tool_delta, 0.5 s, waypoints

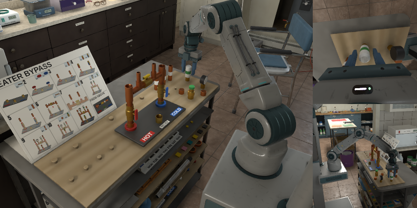R 179 629 1195, 0 100 0, 80 0 -60, 48. Base. Camera 696, 1 58 82, 100 -2 0

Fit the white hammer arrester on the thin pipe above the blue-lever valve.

R500500495500500499452 B500500500
